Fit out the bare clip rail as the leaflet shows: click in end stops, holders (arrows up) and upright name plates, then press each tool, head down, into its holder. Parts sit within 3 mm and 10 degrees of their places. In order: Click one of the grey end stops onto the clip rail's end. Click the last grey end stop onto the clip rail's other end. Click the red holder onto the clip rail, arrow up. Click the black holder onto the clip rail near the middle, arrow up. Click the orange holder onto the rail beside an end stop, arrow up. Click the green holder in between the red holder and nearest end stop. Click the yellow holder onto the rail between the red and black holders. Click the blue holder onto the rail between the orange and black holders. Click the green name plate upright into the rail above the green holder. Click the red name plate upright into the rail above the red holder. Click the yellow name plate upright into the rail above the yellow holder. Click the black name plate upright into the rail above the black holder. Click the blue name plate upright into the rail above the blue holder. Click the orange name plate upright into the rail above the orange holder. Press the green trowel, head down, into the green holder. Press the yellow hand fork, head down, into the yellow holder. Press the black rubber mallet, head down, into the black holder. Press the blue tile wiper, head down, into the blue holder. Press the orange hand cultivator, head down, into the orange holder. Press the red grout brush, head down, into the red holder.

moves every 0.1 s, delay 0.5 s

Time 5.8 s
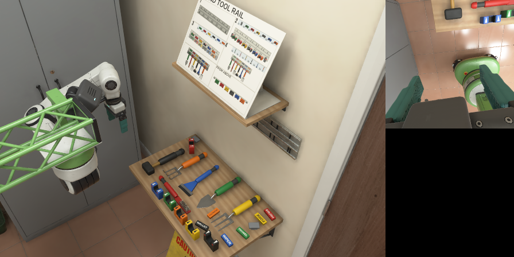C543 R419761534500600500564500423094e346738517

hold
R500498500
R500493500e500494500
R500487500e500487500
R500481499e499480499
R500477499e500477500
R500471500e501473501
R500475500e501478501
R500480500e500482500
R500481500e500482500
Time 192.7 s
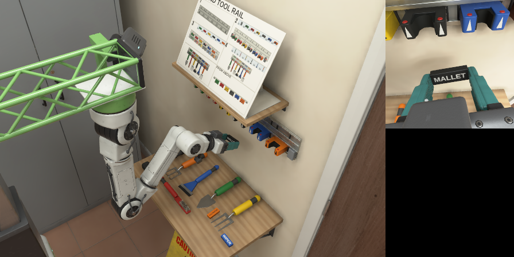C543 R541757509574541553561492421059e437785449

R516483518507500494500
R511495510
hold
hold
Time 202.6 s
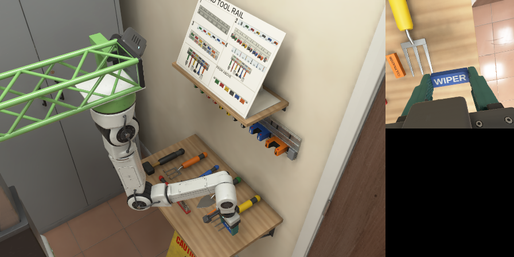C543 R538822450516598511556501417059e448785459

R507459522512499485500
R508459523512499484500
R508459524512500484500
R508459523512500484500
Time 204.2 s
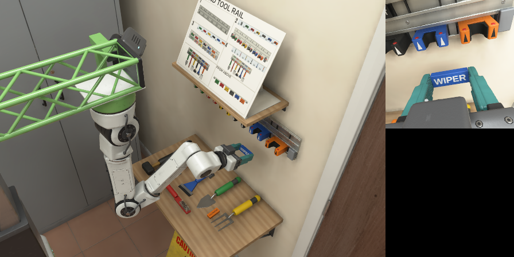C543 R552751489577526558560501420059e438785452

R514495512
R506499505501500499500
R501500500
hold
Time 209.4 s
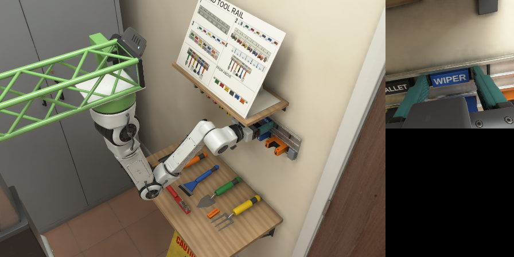C543 R570731511582500557557500418074e456783470

R474545482471494505500
R477546484472493505500
R479546486472492505500
R480545487472490505500
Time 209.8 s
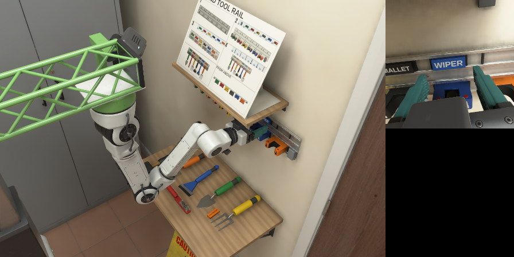C543 R563735505582510557558489419074e451785465

R480545487473488506500
R481545486474487507500
R482544487475487507500
R483544488476485508500
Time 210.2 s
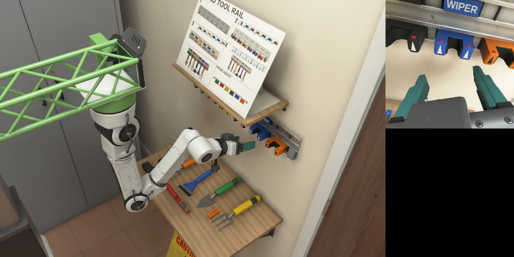C543 R552754497575538553565463434074e443786457

R483544488476484509500
R483544488478483509500
R482545489479482509500
R483546488480482510500
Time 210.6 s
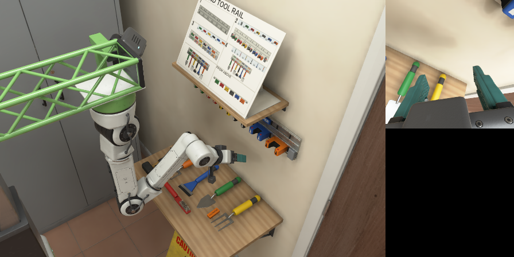C543 R543773492563564544578449464074e439785453

R484546489481481512500
R484547489482480513500
R484548489483480513500
R485550490484479513500
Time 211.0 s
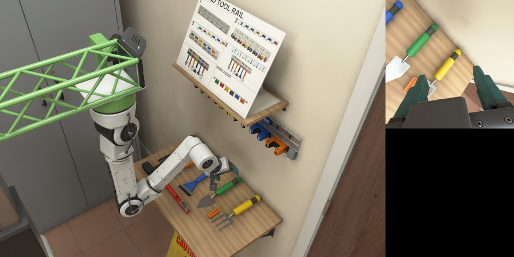C543 R536791487545583532588452500074e438785452

R488549491486480513500
R492539494491486510500
R495526497495492506500
R498513499498496503500
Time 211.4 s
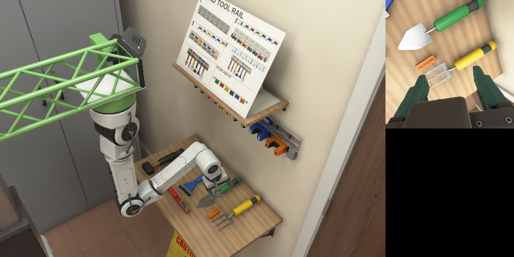C543 R528814482520597515588476540074e440785453

R500504500499499501500
hold
hold
R500500500
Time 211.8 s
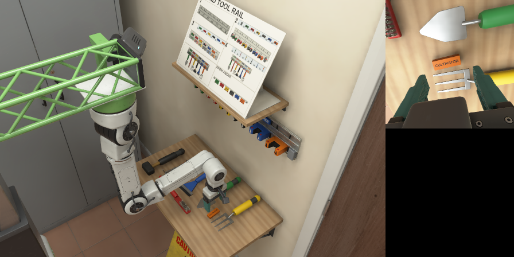C543 R524831479503600502579497562074e442786455

R499507500
R499514501
R499519501
R500520500
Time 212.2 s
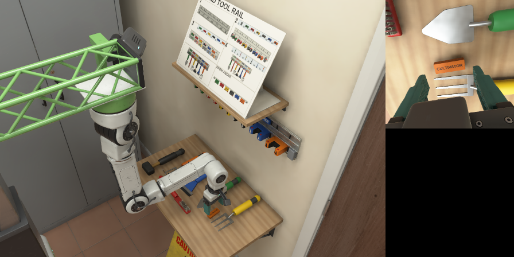C543 R524834479500600499577500564074e443786456

R500516500
R500510500
R500504500
hold
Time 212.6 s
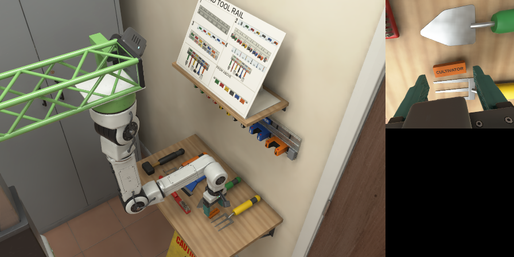C543 R523838479500600499577501564074e443786456

hold
R500500500501500500460
R500500500501500500460
R500500500500500500460
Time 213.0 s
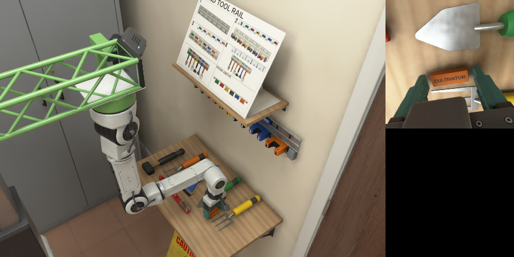C543 R523844479500600499577500564074e442786456

hold
hold
R500499500500500500460
R500499500500500500460
R500500500500500500490
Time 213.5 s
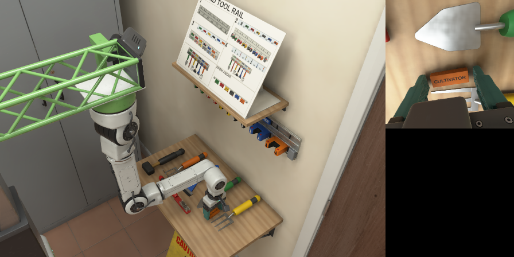C543 R523844479500600500577500564074e442786456

R500498500500500500490
R500489500500500500490
R500477500501502499500
R504462500505508494500
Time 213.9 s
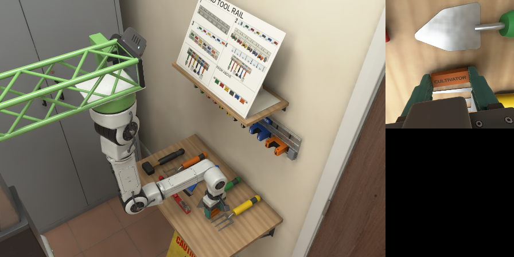C543 R523844479500600500577500564059e442786456

R508451501510514489500
R512447501514518487500
R516448501516519487500
R518450501517519487500e493499489
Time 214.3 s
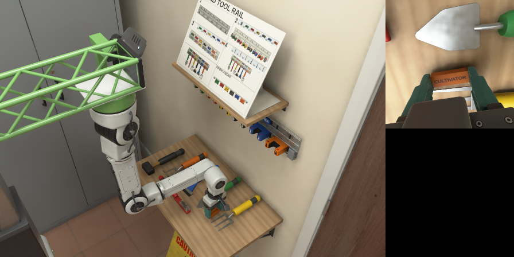C543 R523843479500600500577500564059e442786456

R519451501518519488500
R519453501520519489500
R520454501521518489500
R520455501522516490500
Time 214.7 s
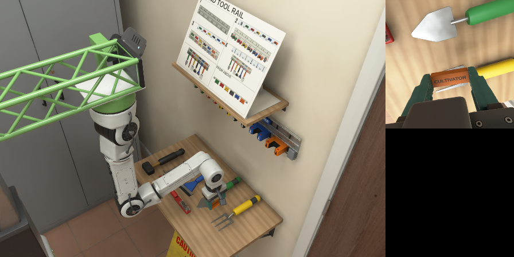C543 R526824479514598511585482549059e438785451

R520455501522516491500
R520455501523515492500
R521455501524514492500
R521455501525513493500
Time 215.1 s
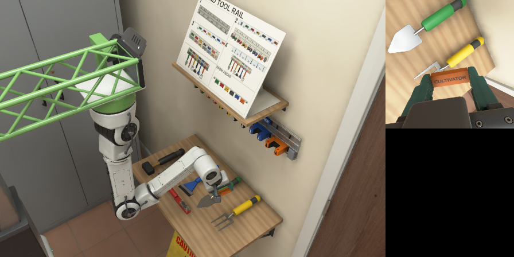C543 R534804480537589528589458516059e436785449

R522455501526511493500
R522454501526510494500
R523455501527509495500
R524454502528508495500
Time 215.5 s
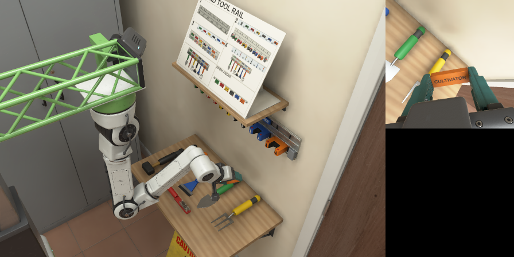C543 R542785480556571542582447480059e436785450

R525454502528506495500
R527454503528505495500
R529454505528504495500
R533456509528502496500
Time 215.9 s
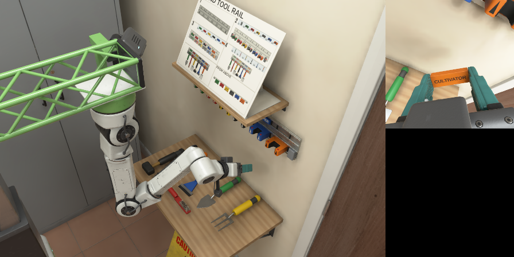C543 R552766480570547553571452448059e439786453

R536461512527500496500
R531474513519500497500
R521488512510500498500
R510497507
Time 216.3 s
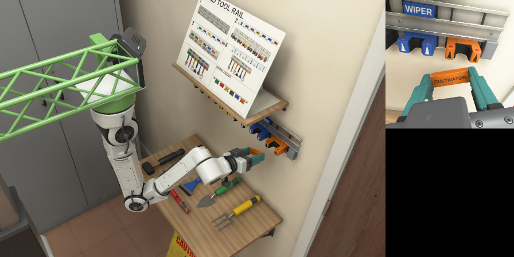C543 R564744481579514560561477425059e450785460

R503500503
hold
hold
R500500500
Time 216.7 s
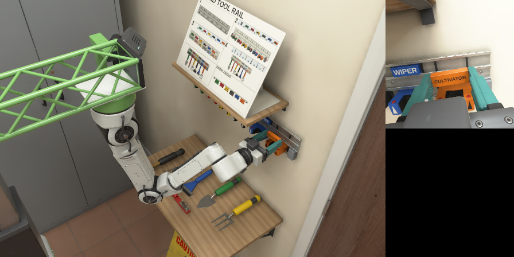C543 R576731485579491560560498420059e460783466

R503501502
R507501506500500501500
R509501509
R507500508
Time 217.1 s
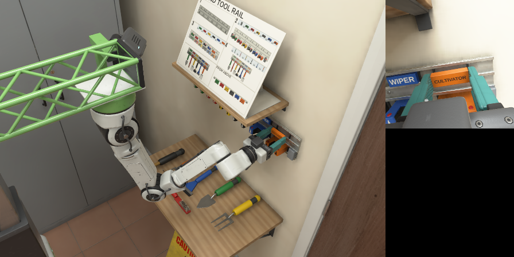C543 R579730487579489560560500420059e462783467

R505501503
R504502499
R503503498498500502500
R503502499496502506500
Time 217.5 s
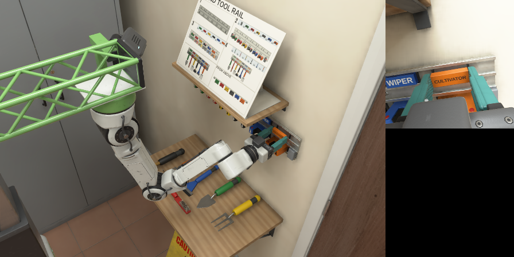C543 R581730489579489560560500420059e463782468

R503502500495503508500
R502501501496503506500
R502501501498502504500
R501501501
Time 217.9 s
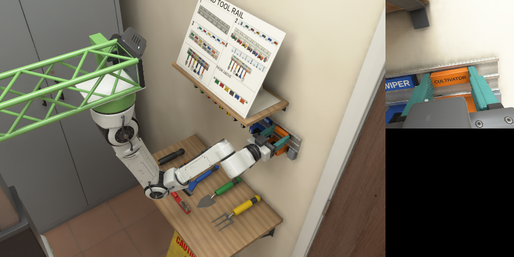C543 R583731490579489560561500420059e465782469

hold
hold
R502501501
R505501503
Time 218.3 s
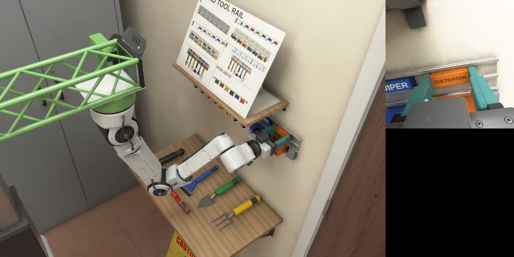C543 R584731490582499558558500418059e468781472

R506501504
R507501505
R507501505
hold
R504501502
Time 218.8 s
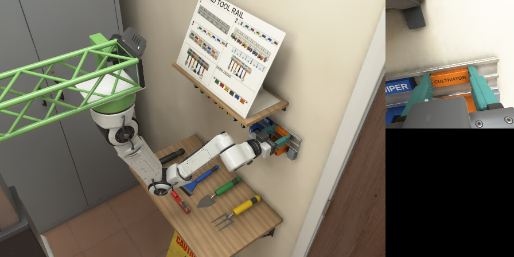C543 R584731491582500557557501418059e468780472

R501501501
R501501500
hold
R501501500
hold
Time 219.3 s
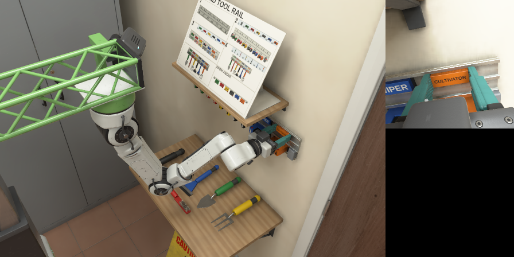C543 R584730491582500558558501418059e469780472

hold
R500500500500500500500
hold
hold
hold
R500500500500500500513
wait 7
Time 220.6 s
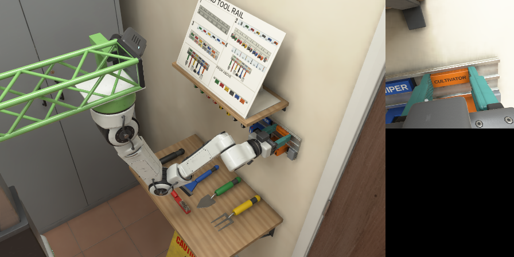C543 R584730491582500558558501418059e468780472

R496500497
R487500490499500501500
R476504483498500502500
R465511481496500505500
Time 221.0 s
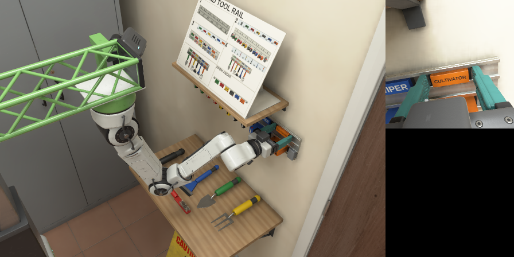C543 R584731491582500558558501418072e468780472

R461522486493500509500
R466535498491500513500
R474544510489499515500
R480547516488499515500
R483547517488500516500
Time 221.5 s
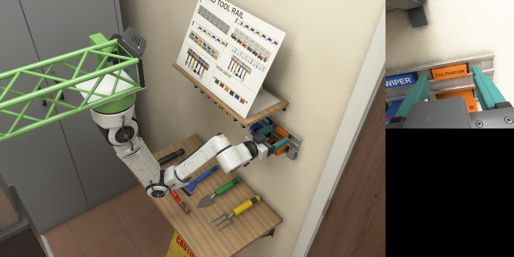C543 R579731487582502557557500418072e465782469

R485547517488500516500
R486545517488500516500
R487543517487499516500
R487542517487499516500
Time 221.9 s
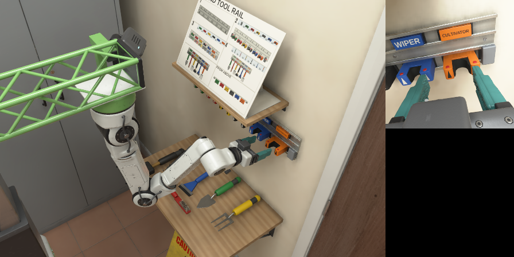C543 R565745486580522556558500418072e452785462

R488542517488500516500
R488542516488500516500
R489542516488499516500
R489542516488499516500
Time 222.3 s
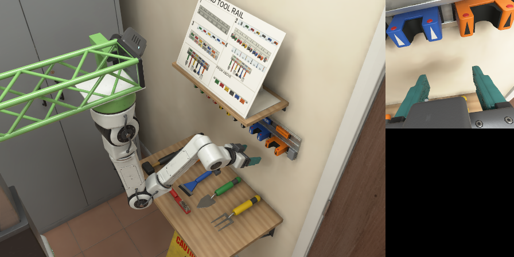C543 R559764493571549550558500418072e448785461

R489542516488500516500
R489542516488500516500
R489542515488500516500
R489543515488499516500
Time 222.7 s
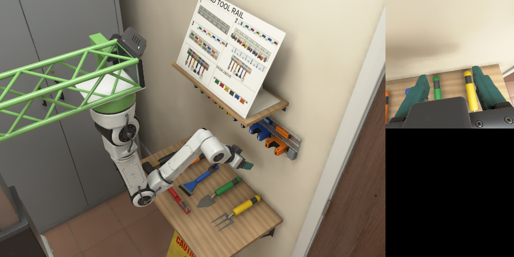C543 R554782500557572540558499419072e450785464

R490544515488499516500
R490546514488500515500
R490548513488500515500
R491546510490499514500
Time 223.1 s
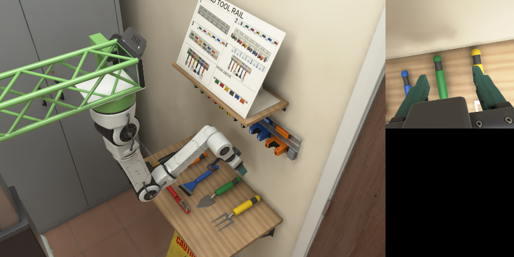C543 R549800507538589527559499419072e454784470

R495535506493499510500
R498522502496500505500
R499510501
R499503500500500501500
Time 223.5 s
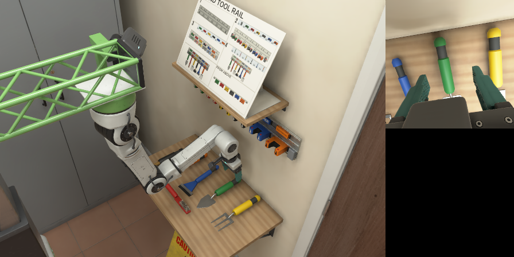C543 R545819513516598511560499420072e460782477

hold
hold
R500507498500500499473
R500515498500499499500
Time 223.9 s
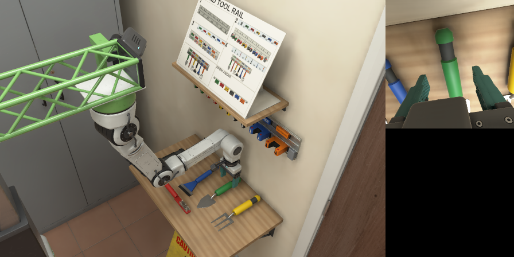C543 R543834516500600500560500420072e465779483

R500520498
R500520499
R500516500
R500510500
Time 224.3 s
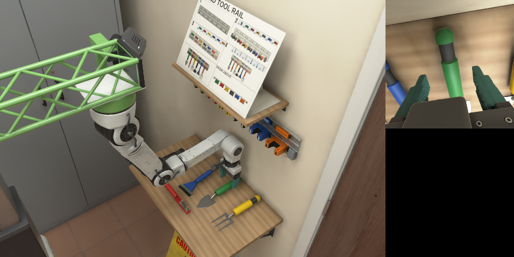C543 R543835516500600500560500420072e465779483

R501504500
hold
hold
hold
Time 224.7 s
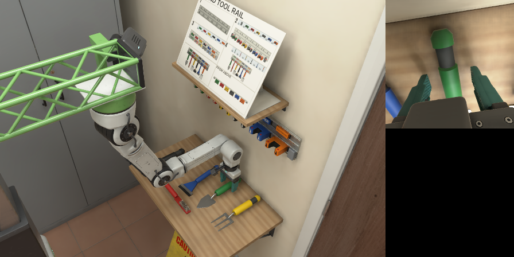C543 R543843516500600500561500421063e465779483

R499500500500500500460
R499500500500500500460
R500500500500500500460
hold
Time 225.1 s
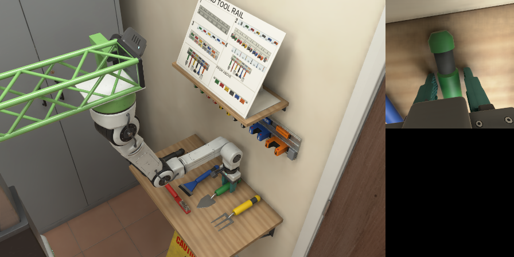C543 R543846516500600500561500421045e466779483

R500499500500500500460
R500499500500500500466
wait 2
R500494500
R500484500
R497471502
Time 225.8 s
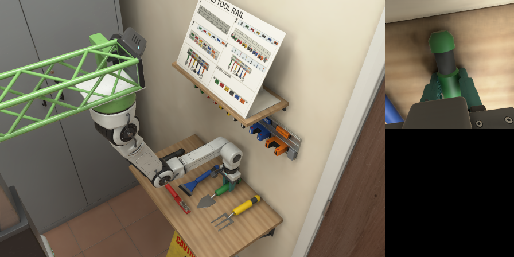C543 R543846516500600500561500421031e465779483

R492457505500500499500
R487451511503500496500
R484453517507500491500
R481459520510501487500
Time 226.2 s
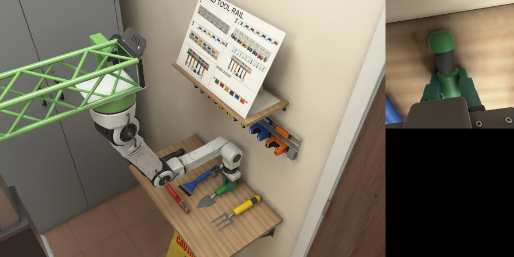C543 R543845516500600500561500421030e465779483

R480462521511501485500
R480464522511500485500
R480466522512500485500
R480468523512500485500
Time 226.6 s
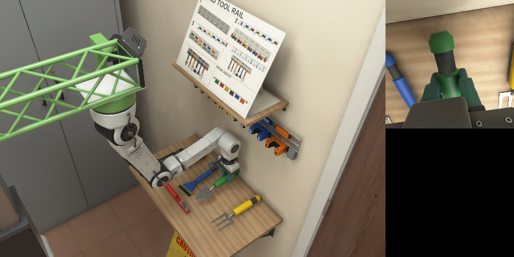C543 R540829518503600502561499421030e462780481

R481470522512500485500
R481470522511500485500
R480470522511501485500
R480471523512501485500
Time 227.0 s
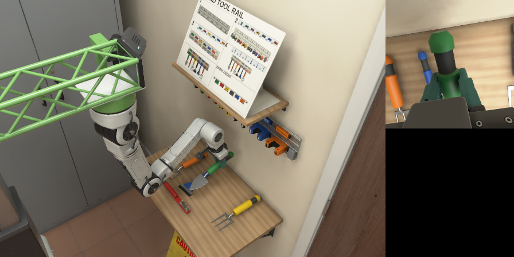C543 R532813527524596516560498420030e452784473

R481471523512500485500
R481471523512500484500
R480471523512500484500
R480472524511500485500
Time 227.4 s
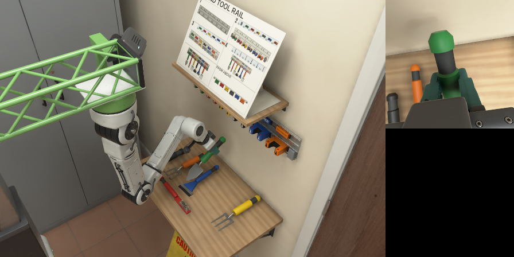C543 R524800536544584531559498420030e444785465

R480471524511500485500
R480470525512500485500
R479470526512500484500
R480470528512500484500
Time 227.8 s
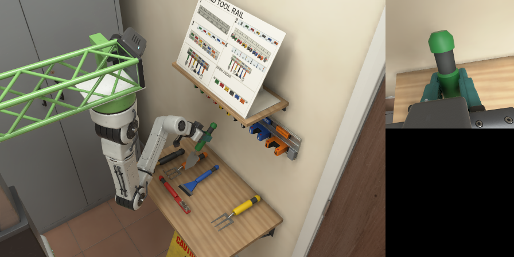C543 R516788546562566543558498419030e439786458

R480469530512500485500
R484469532512500485500
R489469537512500485500
R498476534509499487500
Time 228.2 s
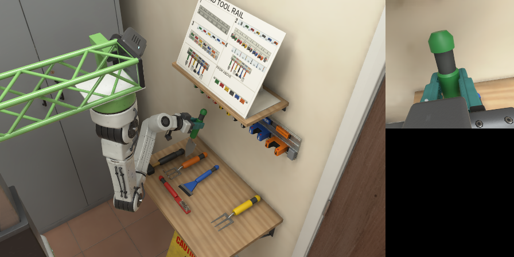C543 R508776557574543551558499418030e437786456

R508486524506499492500
R511495513503500496500
R507499505
hold
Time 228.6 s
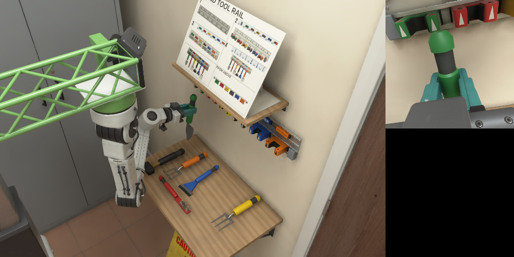C543 R500763569581516556557499418030e438786462

hold
R500499499
hold
hold
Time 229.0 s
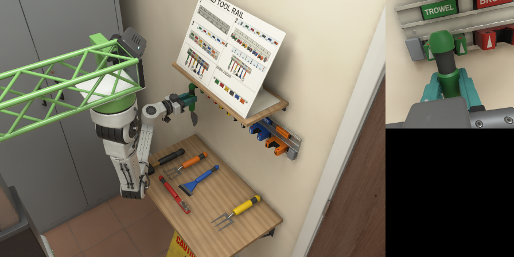C543 R502756581582500557557500418030e442785471

hold
R499499500
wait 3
R506498504
R513497508500499500500
R517497512
